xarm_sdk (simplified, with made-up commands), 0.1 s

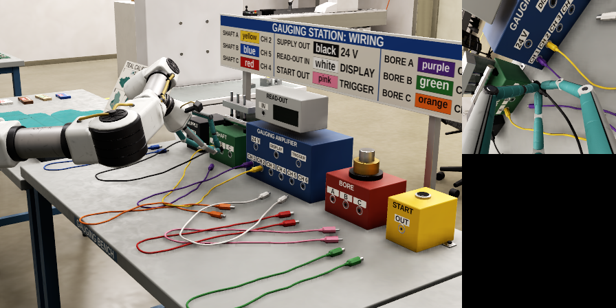R 749 -65 947, 73 18 -65, -63 -17 -76, 6, tips 0 -6 197, 10 5 198, -10 5 199. Base. Camera 97 -1699 1447, 38 88 -28, 92 -39 -1
arm.set_servo_cartesian([749.4, -64.9, 947.2, -130.8, -0.5, -75.7])
arm.set_gripper_position(32)
arm.move_thumb(0.0, -6.3, 197.1)
arm.move_index(10.3, 4.6, 198.4)
arm.move_middle(-10.3, 4.6, 198.6)
base.move(0.0, 0.0, 0.0)

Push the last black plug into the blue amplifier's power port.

arm.set_servo_cartesian([776.0, -107.7, 953.1, -128.0, -0.3, -79.8])
arm.set_gripper_position(50)
arm.move_thumb(0.0, 1.6, 194.3)
arm.move_index(-15.8, -3.1, 187.3)
arm.move_middle(16.6, -2.8, 186.6)
base.move(0.0, -0.1, 0.0)
